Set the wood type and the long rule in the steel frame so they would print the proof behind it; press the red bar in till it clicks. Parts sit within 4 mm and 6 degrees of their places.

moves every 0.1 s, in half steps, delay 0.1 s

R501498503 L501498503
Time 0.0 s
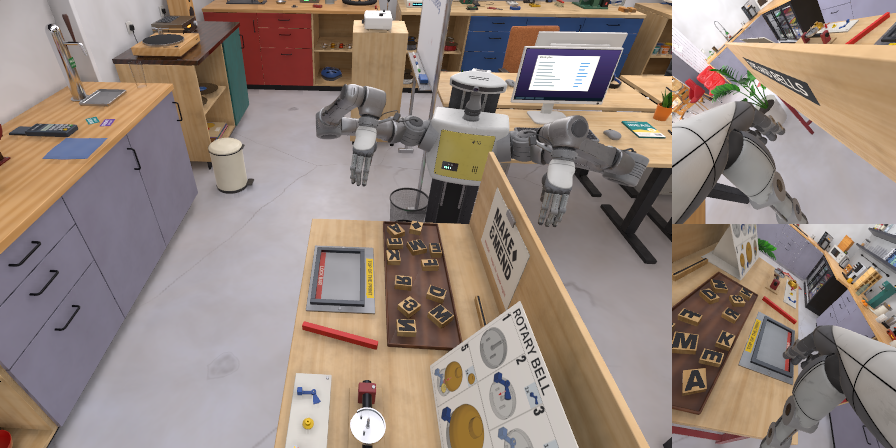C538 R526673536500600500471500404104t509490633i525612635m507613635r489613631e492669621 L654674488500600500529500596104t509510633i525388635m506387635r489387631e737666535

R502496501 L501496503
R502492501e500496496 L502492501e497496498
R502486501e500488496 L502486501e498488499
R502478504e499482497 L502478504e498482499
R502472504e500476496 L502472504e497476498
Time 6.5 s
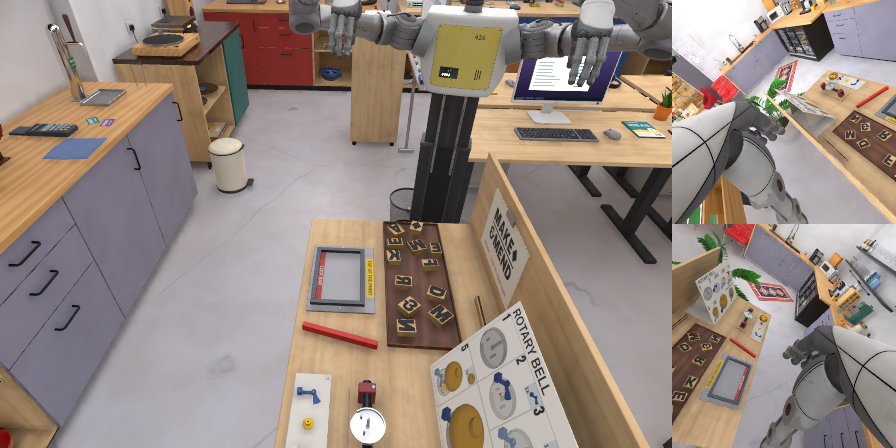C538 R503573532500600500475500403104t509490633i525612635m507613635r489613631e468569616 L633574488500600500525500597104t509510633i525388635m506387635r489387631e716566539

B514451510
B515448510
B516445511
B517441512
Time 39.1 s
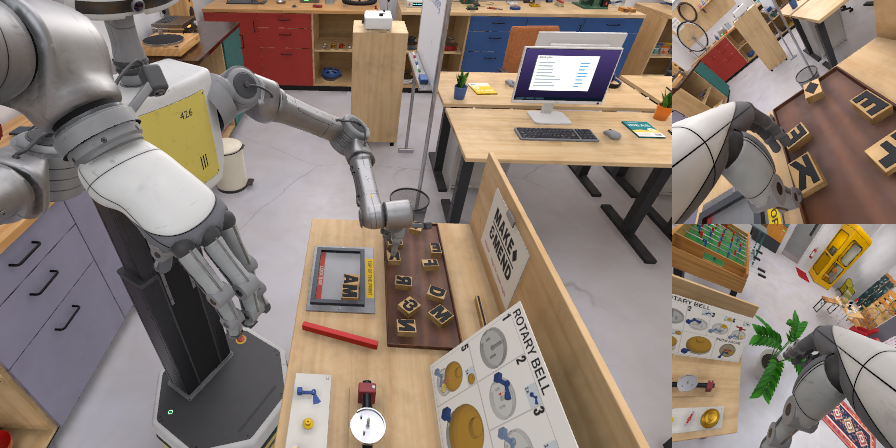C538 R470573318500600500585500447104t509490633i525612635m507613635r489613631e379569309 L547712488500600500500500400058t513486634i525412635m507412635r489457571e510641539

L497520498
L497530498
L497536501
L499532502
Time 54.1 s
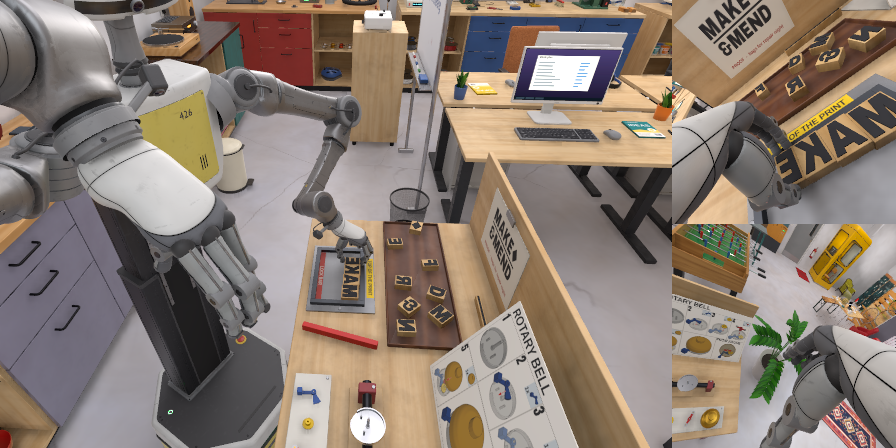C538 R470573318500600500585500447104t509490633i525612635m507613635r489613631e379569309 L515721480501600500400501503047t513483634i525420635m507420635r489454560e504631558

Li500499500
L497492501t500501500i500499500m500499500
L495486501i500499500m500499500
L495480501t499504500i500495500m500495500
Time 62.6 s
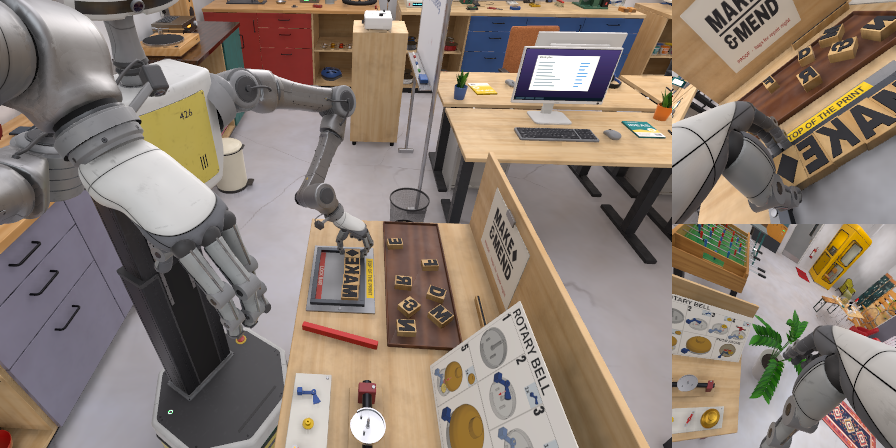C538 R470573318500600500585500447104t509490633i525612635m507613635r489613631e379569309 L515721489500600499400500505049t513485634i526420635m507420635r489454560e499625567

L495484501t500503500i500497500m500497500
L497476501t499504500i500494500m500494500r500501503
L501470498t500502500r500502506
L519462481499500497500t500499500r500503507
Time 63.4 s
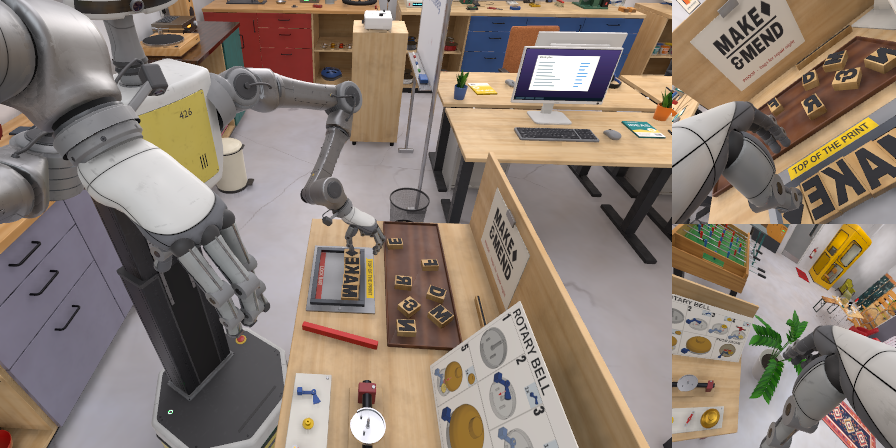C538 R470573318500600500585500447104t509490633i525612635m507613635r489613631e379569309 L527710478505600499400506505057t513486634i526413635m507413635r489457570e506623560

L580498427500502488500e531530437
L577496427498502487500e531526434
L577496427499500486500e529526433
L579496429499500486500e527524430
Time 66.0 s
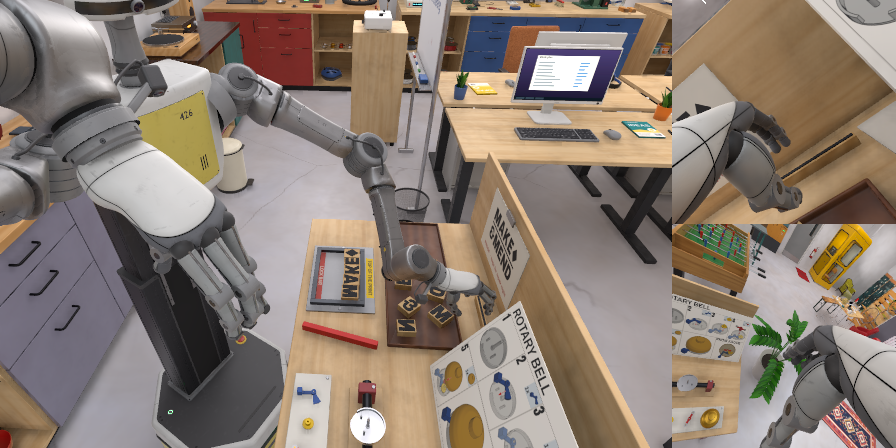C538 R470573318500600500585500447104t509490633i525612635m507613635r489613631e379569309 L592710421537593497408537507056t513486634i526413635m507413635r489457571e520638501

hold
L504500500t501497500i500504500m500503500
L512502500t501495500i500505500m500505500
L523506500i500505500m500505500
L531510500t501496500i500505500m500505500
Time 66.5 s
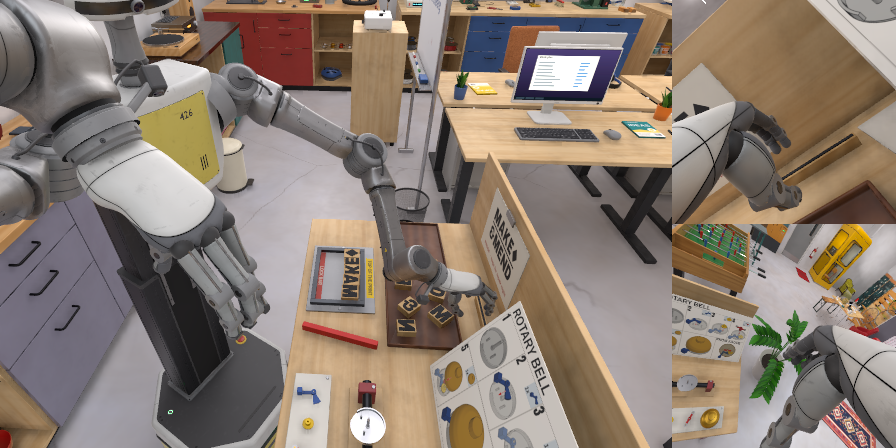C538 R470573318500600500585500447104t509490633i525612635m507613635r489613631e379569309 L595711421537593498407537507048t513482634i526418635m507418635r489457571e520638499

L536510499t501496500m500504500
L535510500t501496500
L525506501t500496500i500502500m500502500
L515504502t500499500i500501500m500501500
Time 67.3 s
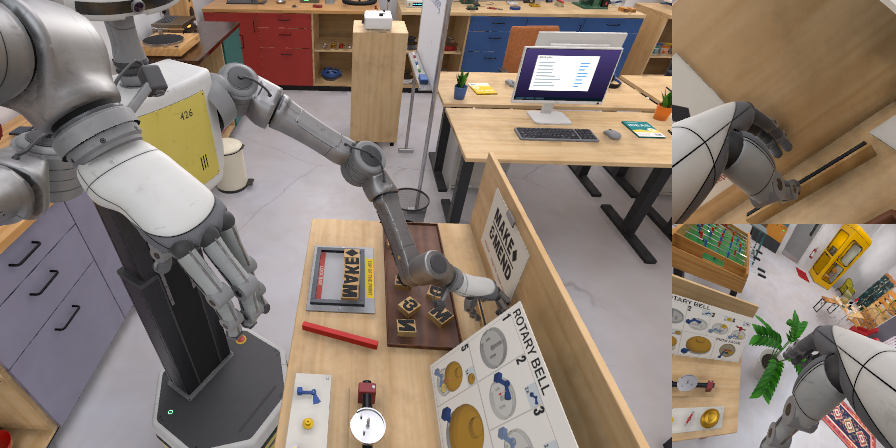C538 R470573318500600500585500447104t509490633i525612635m507613635r489613631e379569309 L603714420537593497408537507039t514477634i526422635m507422635r489457571e518640493

L499508502t501497500i500504500m500504500
L501520503t501495500i500505500m500505500
L500530504500502500500i500505500m500505500e488516474
L500536504t501496500i500505500m500505500e484518472
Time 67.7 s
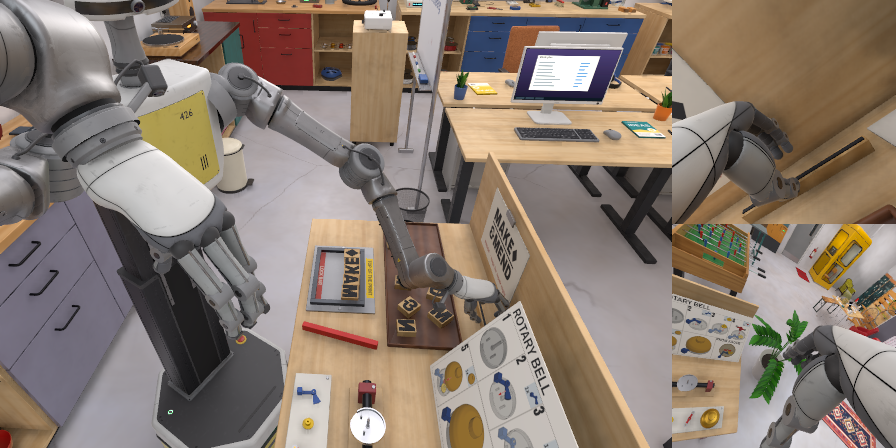C538 R470573318500600500585500447104t509490633i525612635m507613635r489613631e379569309 L604718420537593497407537507031t515473634i526426636m507426635r489457571e517642491

L499532502t501496500i500505500m500505500e481520470
L498524503t501496500i500505500m500505500
L496510502t501496500i500506500m500505500
Lt501496500i500506500m500505500
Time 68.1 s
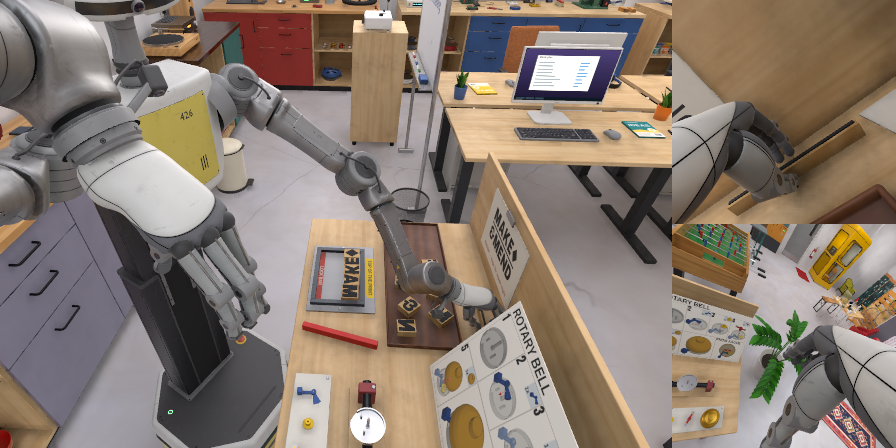C538 R470573318500600500585500447104t509490633i525612635m507613635r489613631e379569309 L604724420537593497408537508018t516468634i526434636m507433635r489457571e514645488

Lt501497500i500506500m500505500
Lt501496500i500506500m500505500
Lt501496500i500506500m500505500
Lt500501500i500501499m500505500
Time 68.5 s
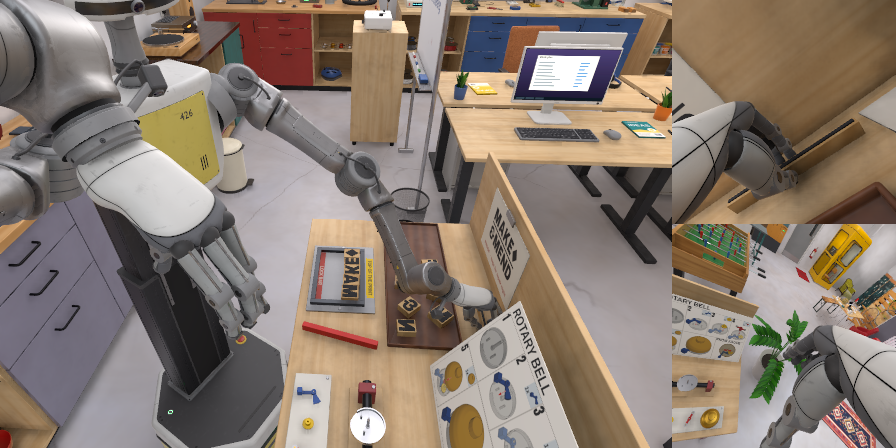C538 R470573318500600500585500447104t509490633i525612635m507613635r489613631e379569309 L604723420537593497408537508011t516466635i526439636m507438636r489457571e514645488

Lt500496499i499503499m500502499
Lt501488497i498506498m500503498r500499498
Lt502481494i498508497m500505496r500500497
Lt502482494i498509497m499506497r500500497
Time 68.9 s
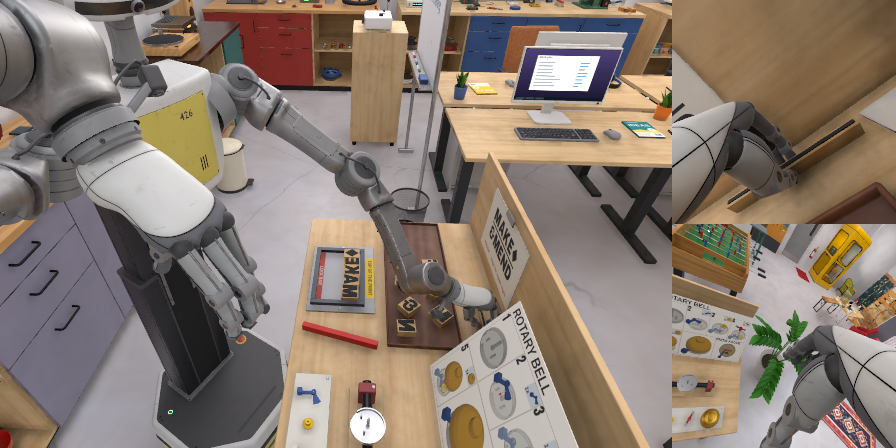C538 R470574318500600500585500447104t509490633i525612635m507613635r489613631e379569309 L604724420537593497408537508008t516464634i525440636m507439635r489456569e514645488

L499494502t502482494i498510496m499508496r500500497
L499490502t501483495m499508497r500500497
L498480503t501483495r500500497
L495470504t501482494r500499497
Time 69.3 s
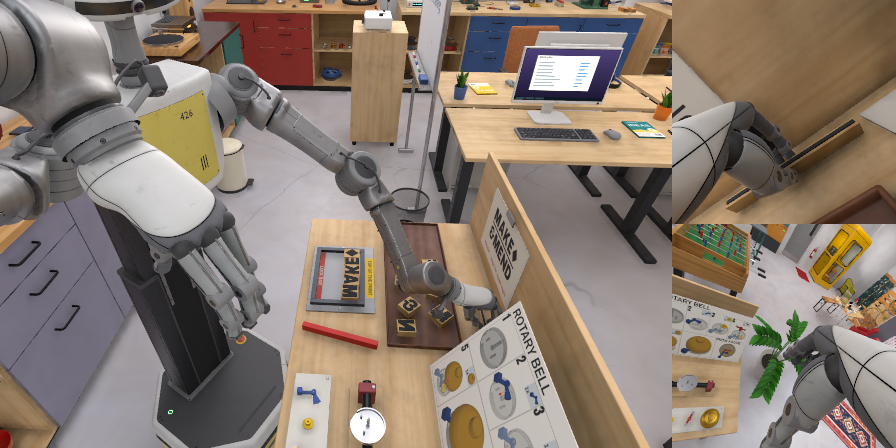C538 R470574318500600500585500447104t509490633i525612635m507613635r489613631e379569309 L604722420537593497408537507008t516464634i525440635m506440635r489456565e515644489

L488450509499500502500t501482494i499509497r500499497
L472436516t501482494r500499497
L445450529501500503500t501482494e522468567
L418478542501500505500t501482494r500499498e512478573
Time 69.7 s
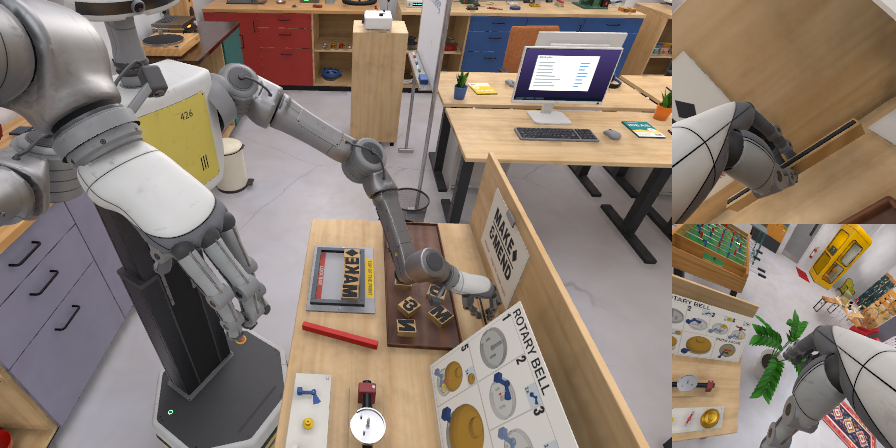C538 R470574318500600500585500447104t509490633i525612635m507613635r489613631e379569309 L598711423536593497407537507008t516464634i526441636m506440635r489455562e520638501

L405494548500498507500t501482494e501492571
L403498548500498507500t501482494r500498499e494500567
L401500547500500507500t501481494e491502560
L401502547502500508500t501481494e489502557
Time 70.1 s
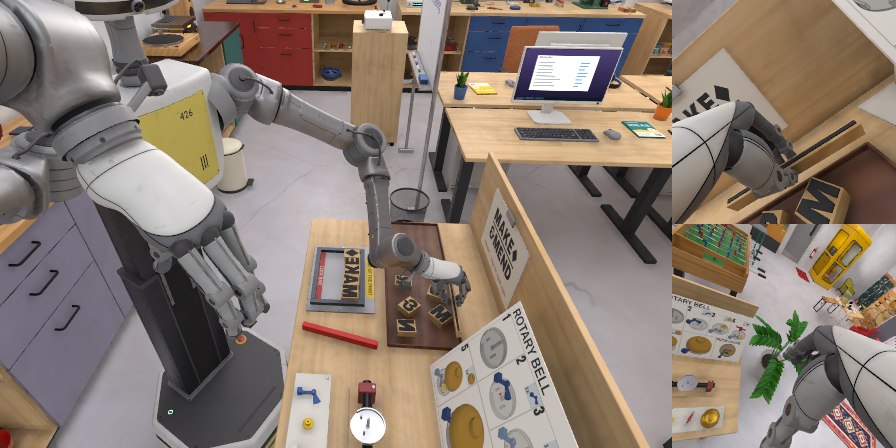C538 R470573318500600500585500447104t509490633i525612635m507613635r489613631e379569309 L574710434532595497405532507008t516464634i526441636m506440635r489453560e519636517

L403502548502498508500t501481494e488504551
L403500548500498507500t501482494m500507497e487504548
L401500547500500507500t501482494e485504547
L401502547502500508500t501482494e483506543
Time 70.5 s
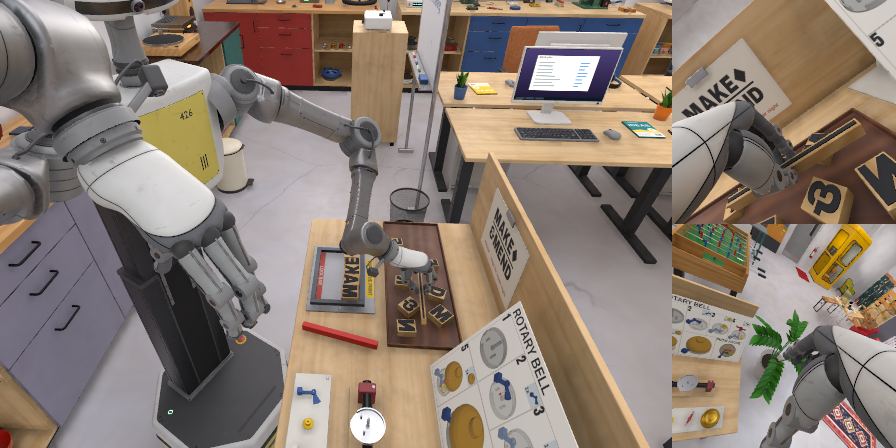C538 R470573318500600500585500447104t509490633i525612635m507613635r489613631e379569309 L556710443528596497404528506008t516464634i526441636m507440635r489453560e516637529

L403502548502500508500t501482494e481508540
L403500548500498507500t501481494e479510539
L401500547500498507500t501481494e478512536
L401502547502500508500t501482494e476514535
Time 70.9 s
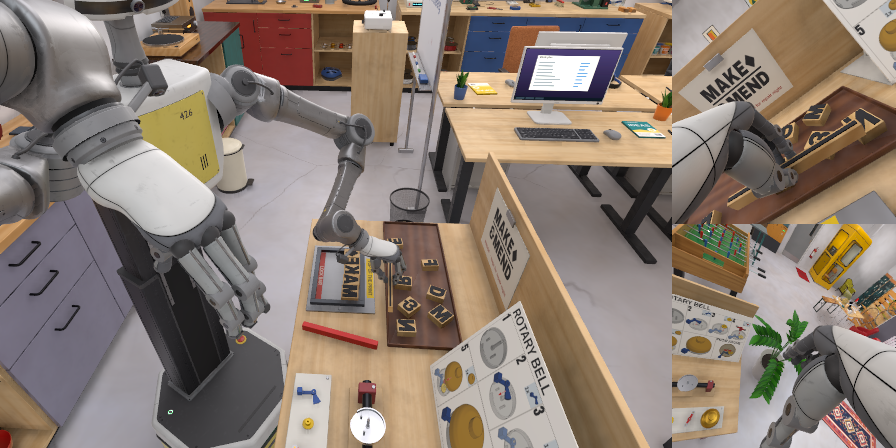C538 R470573318500600500585500447104t509490633i525612635m507613635r489613631e379569309 L533710454523597498403523506008t516464634i526441636m507440635r489453560e512638538

L401502547502500508500t501482494e475516534
L400502549500498507500t501482494e474516531
L403500548500498507500t501481494e471518529
L404502547502500508500t501481494e469520528
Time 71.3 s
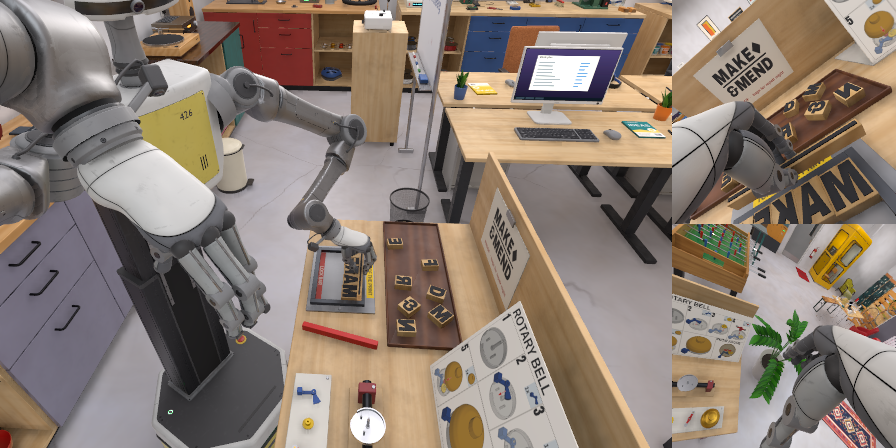C538 R470573318500600500585500447104t509490633i525612635m507613635r489613631e379569309 L513710464518598498402518505008t516464634i526441636m507440635r489453560e506642546

L408504543t501481494e468522525
L420508538501500505500t501482494e470522519
L447514526t501482494e479518511
L473516514t501481494e489512503
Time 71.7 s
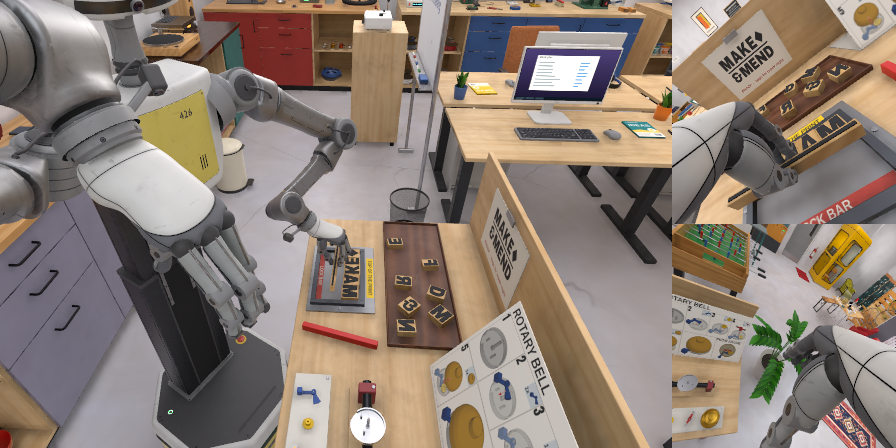C538 R470573318500600500585500447104t509490633i525612635m507613635r489613631e379569309 L498712471515599499401515505008t516464634i526441636m507440635r489453560e500646550

L490512505t501481494
Lt501481494
Lt501481494
Lt501481494
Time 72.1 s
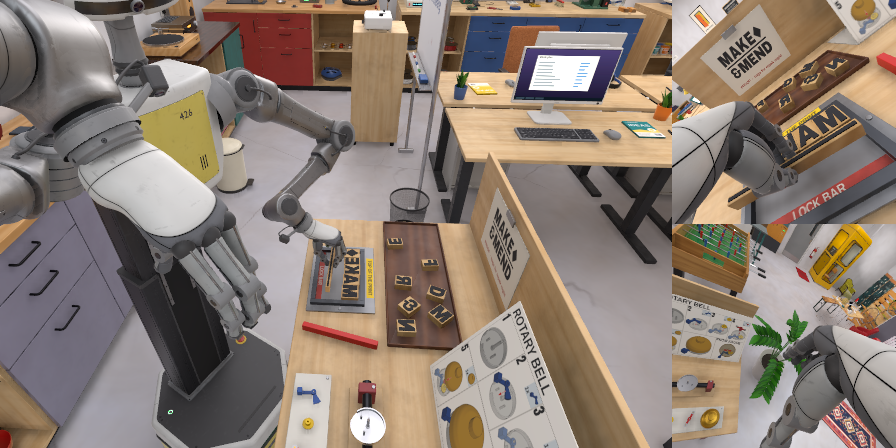C538 R470574318500600500585500447104t509490633i525612635m507613635r489613631e379569309 L498714471514599499401515505008t516464635i526441636m507440635r489453560e499647551

Lt501481494
L500508500502498501500t501481493
L501518498504496500500t501481493
L502524497504494500500t501481493
L500524496504496500500t501482494
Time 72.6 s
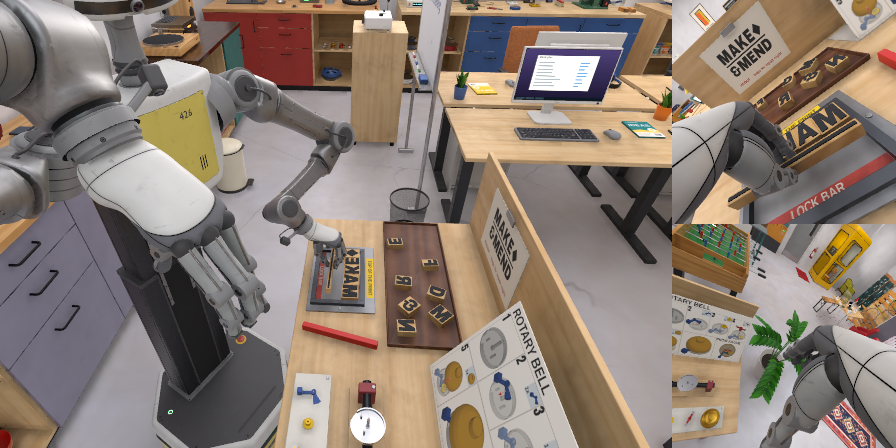C538 R470573318500600500585500447104t509490633i525612635m507613635r489613631e379569309 L498716470514599501401514504008t516464634i526441636m507440635r489453560e498649549

L500516496504498500500t501482494
L499508495t501482494
L498506499498500499500t501481494
L499508502496500500500t501481494
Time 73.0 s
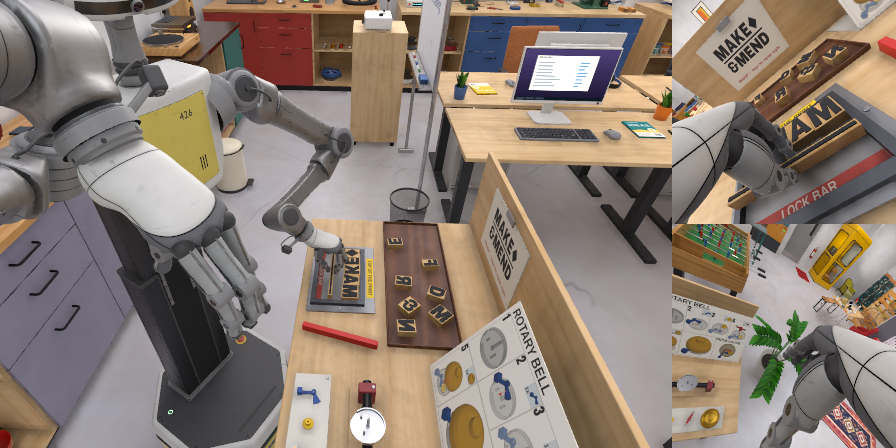C538 R470573318500600500585500447104t509490633i525612635m507613635r489613631e379569309 L498720469514599504401514502008t516464634i526441636m507440635r489453560e498652547

L498510503493500500500t501481494
L497508505491502499500t501481493
Lt501481493
L498500503t501481493
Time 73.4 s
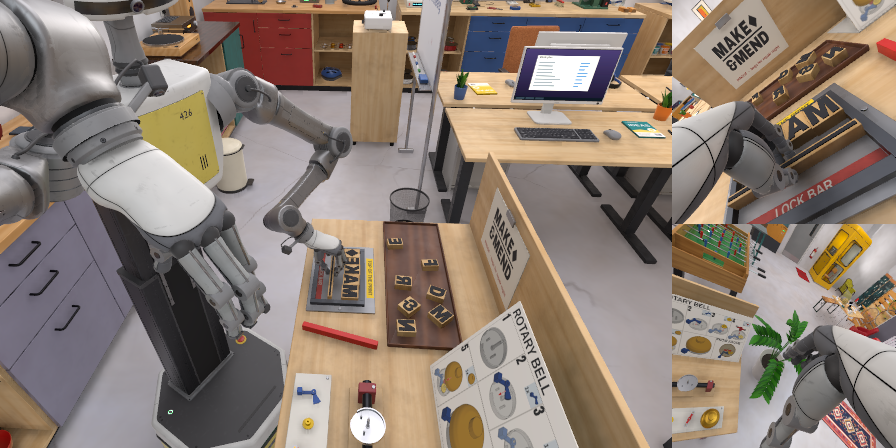C538 R470573318500600500585500447104t509490633i525612635m507613635r489613631e379569309 L498722469514599499401514503008t516464634i526440636m507440635r489453560e497651549

Lt501482494
Lt501482494
Lt501486496i498506498m499505498
L499498502t500495499i499502499m500502499
L499496502t500501500i500499500m500499500
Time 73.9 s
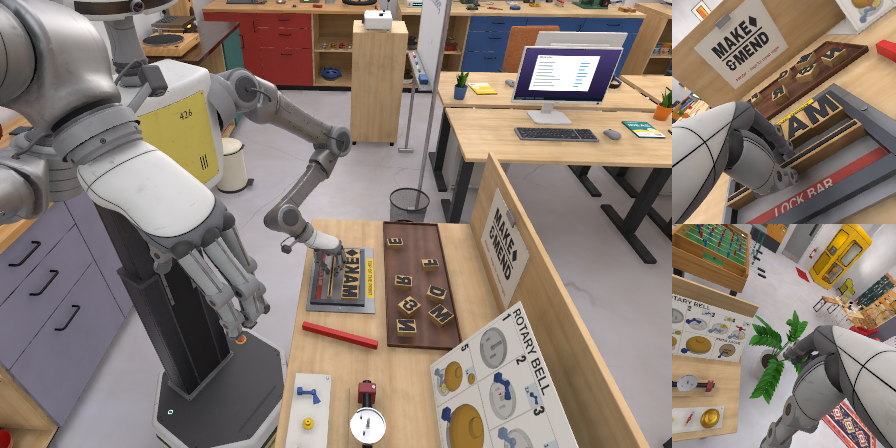C538 R470573318500600500585500447104t509490633i525612635m507613635r489613631e379569309 L498722469514599499401514503009t516465635i526440636m507439636r489453560e497651549

Le508494495
L496494502i500499500m500499500
L496490502t500500499i500499500m500499500
L495484501t500502500i500497500m500497500
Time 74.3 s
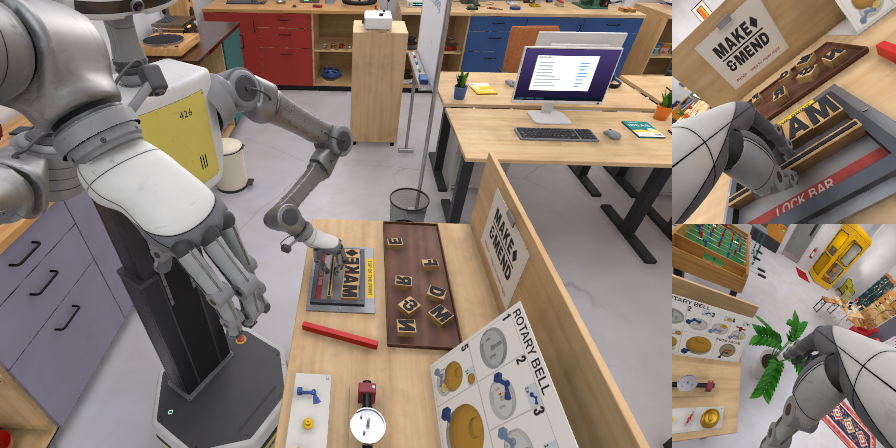C538 R470573318500600500585500447104t509490633i525612635m507613635r489613631e379569309 L498720470514599499401514503012t516466634i526438636m507437636r489453560e497650549

L497478501t499506500i500492500m500493500r500501503
L497472501500504500500t499509500i500489500m500490500r500503507
L496472502502524501500t498510500i500488500m500489500r500503507
L493476503504546505500t498510500i499489500m500489500r500502507e532436524
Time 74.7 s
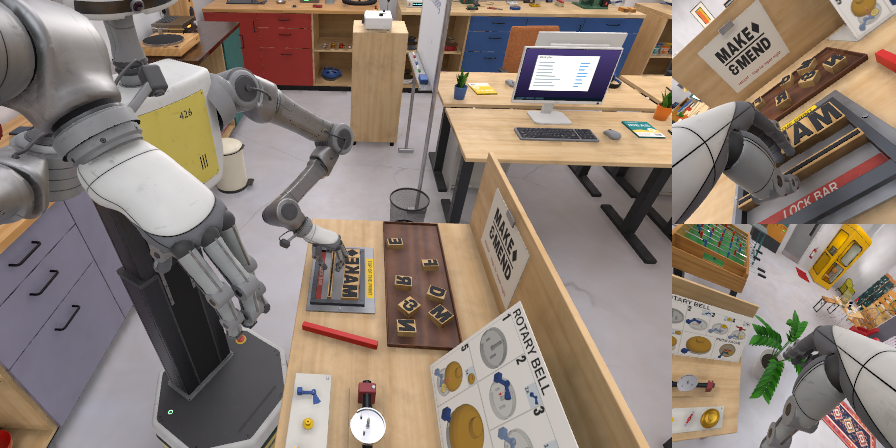C538 R470574318500600500585500447104t509490633i525612635m507613635r489613631e379569309 L497715469513599498402513515034t514476634i526425636m507426636r489456567e499647551

L491486504507562504500t498510500i499489500m500489500e538420530
L489496503507572504500t498510500i500489500m500489500r500500503e533416530
L487502502507576504500t498511500i500489500m500489500e528416527
L487502502508576502500t498511500i500489500m500489500e527418521
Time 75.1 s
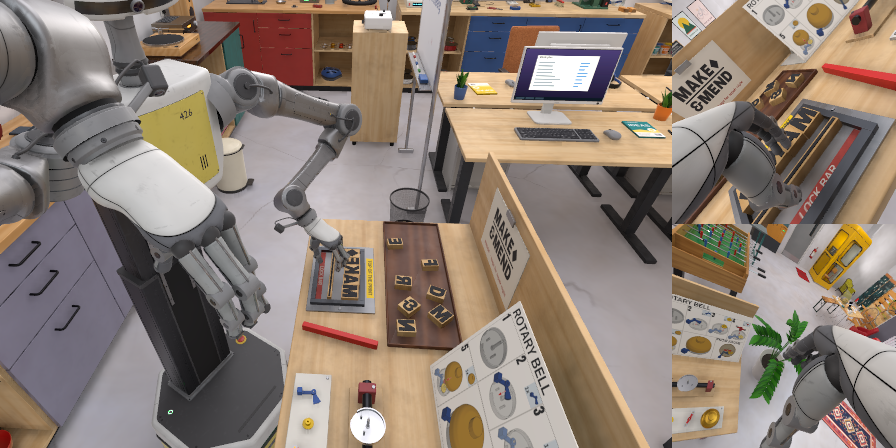C538 R470573318500600500585500447104t509490633i525612635m507613635r489613631e379569309 L495714469510599498422509562062t512489634i526411636m507411636r489456571e506631556

L486502503506576501500i500492500m500492500e523422516
L486502503506576501500t500503499e520430510
L489502503507576500500e520438503
L487502502508576498500t500499500e520448494
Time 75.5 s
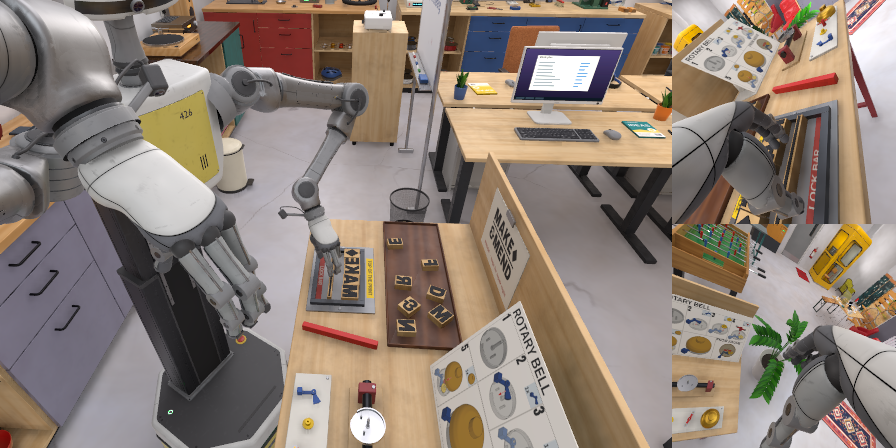C538 R470573318500600500585500447104t509490633i525612635m507613635r489613631e379569309 L493715470511599498467505594072t511494634i526405636m507405636r489456571e510616558

L487504502508574498500e521458485
L489510503507570497500e521468480
L496524502504548498500e514494481
L503536502502522501500e505516489
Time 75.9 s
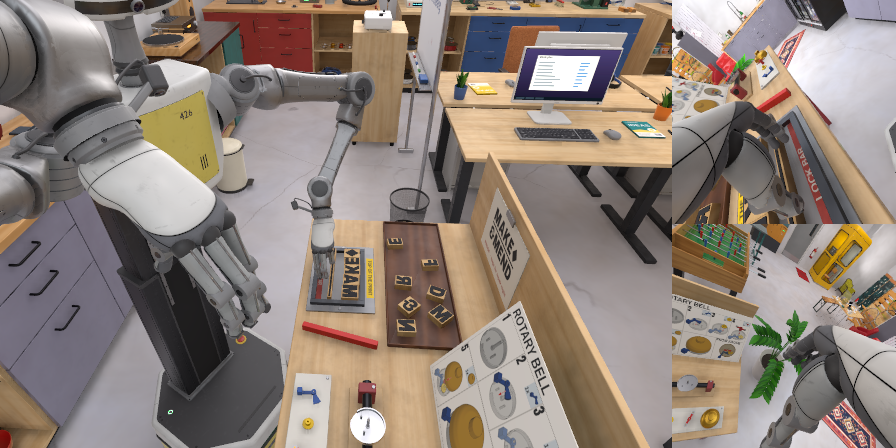C538 R470573318500600500585500447104t509490633i525612635m507613635r489613631e379569309 L491718470513599498507501600072t511493634i526405636m507405636r489456571e513611555

L511534502e500522493
L516524500500502500500
L522512499
L526502499
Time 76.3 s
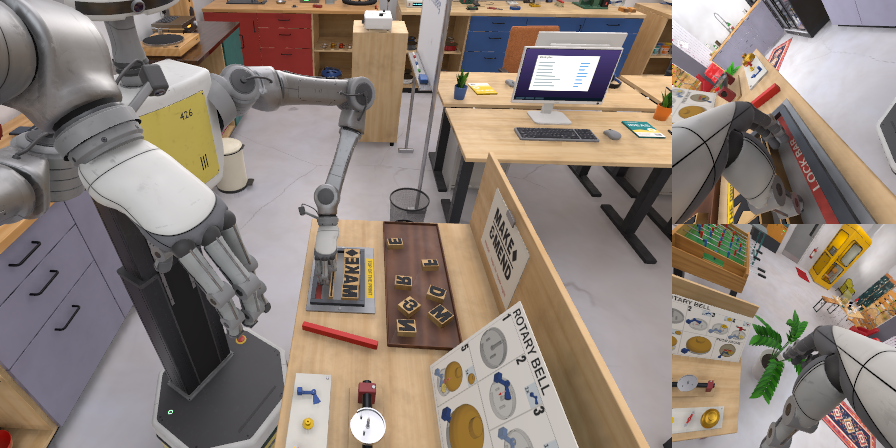C538 R470573318500600500585500447104t509490633i525612635m507613635r489613631e379569309 L495723470512599498510501600072t511493634i526405636m507405636r489456571e513614555

L526498499
L522498499
L516500500
L512498500
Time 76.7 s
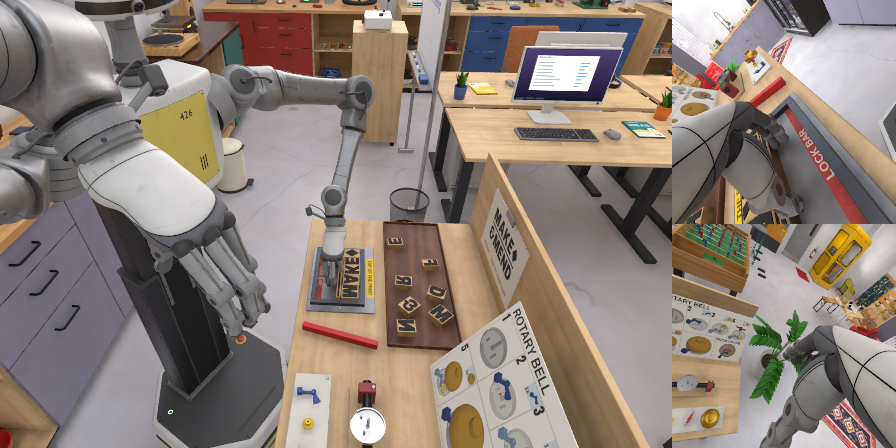C538 R470573318500600500585500447104t509490633i525612635m507613635r489613631e379569309 L500723469512599498510501600072t511493634i526405636m507405636r489456571e513613555

L504498500
hold
hold
L495500501
L489498503t500501499
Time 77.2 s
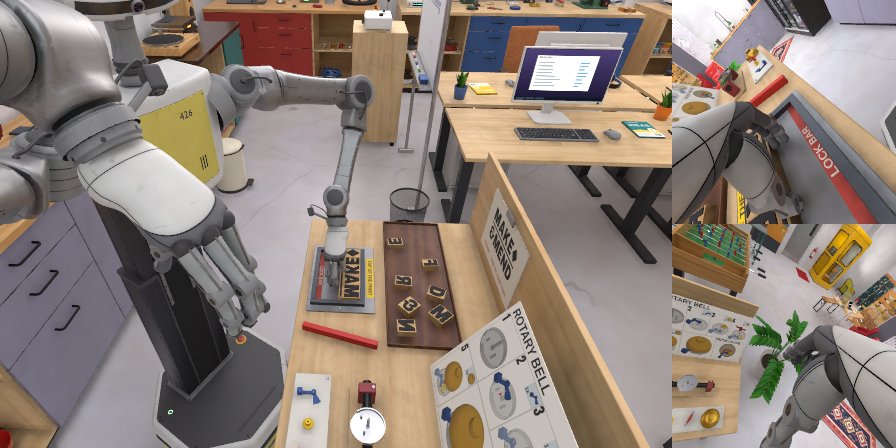C538 R470573318500600500585500447104t509490633i525612635m507613635r489613631e379569309 L500723469512599498509501600072t511493634i526405636m507405636r489456571e513614556

L483496501
L480492502
L484482500
L493470500t500500501
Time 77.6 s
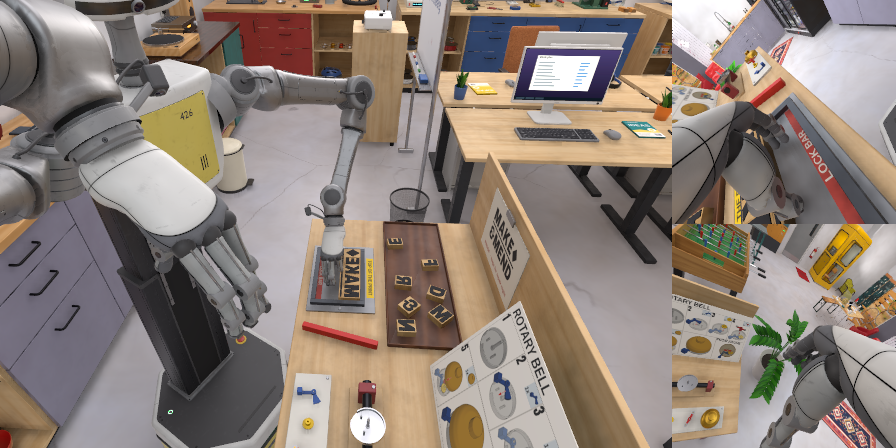C538 R470573318500600500585500447104t509490633i525612635m507613635r489613631e379569309 L497722469512599498510501600073t511494633i526405636m507405636r489456571e513612555

L499450497500494500500
L509438494499482502500e513448494
L530454481501460503500e515470483
L554478470501438503500e517500473
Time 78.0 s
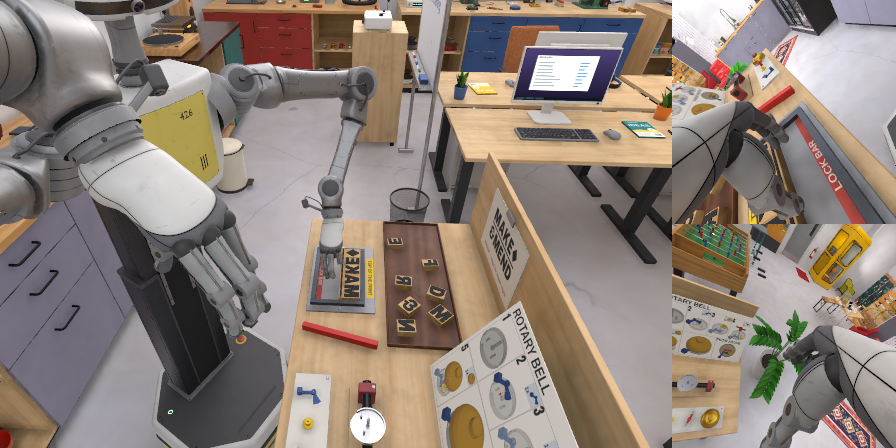C538 R470573318500600500585500447104t509490633i525612635m507613635r489613631e379569309 L500711467511599499494501600073t511494634i526405636m507405636r489456571e515604555

L562494463500426504500e519520465
L565498462498424503500e518530459
L564498464499424502500e518534455
L561500465499424502500e520536449
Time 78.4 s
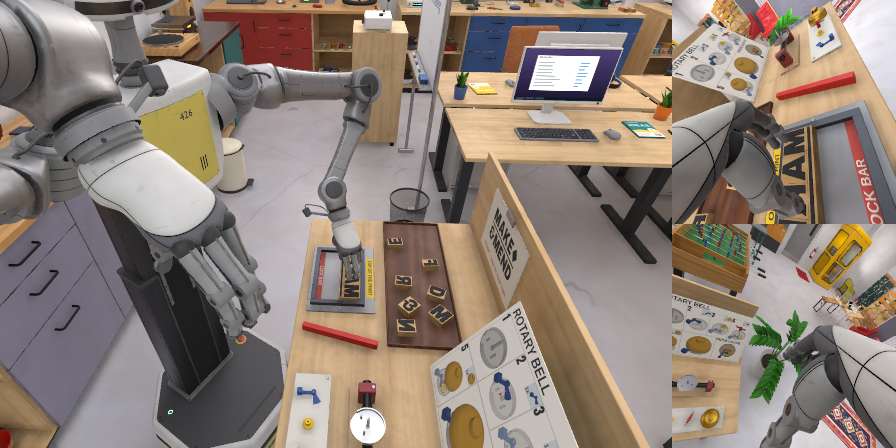C538 R470573318500600500585500447104t509490633i525612635m507613635r489613631e379569309 L514710460506600504443500582072t511494634i526405636m507405636r489456571e519609547

L562500463499424502500e520538440
L563498461498424499500e520538437
L562498463498424499500e517538433
L564500464498424499500e515536429
